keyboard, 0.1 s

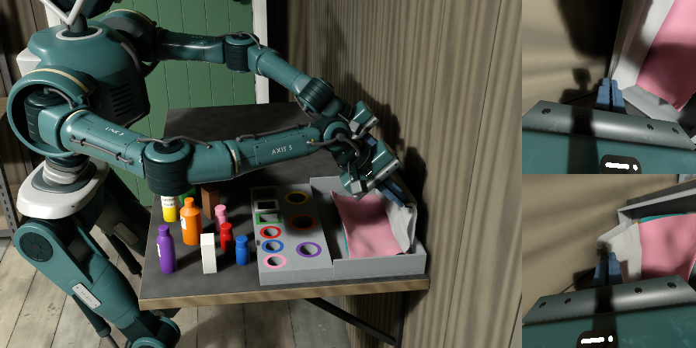R 258 646 1010, 69 72 5, -72 69 -4, 2. L 248 646 1200, 70 72 5, -71 70 -5, 2. Base. Camera 1608, -2 50 87, 100 3 0

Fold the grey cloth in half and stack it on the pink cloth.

R> a4 f3 x2 L> a4 f3 x2
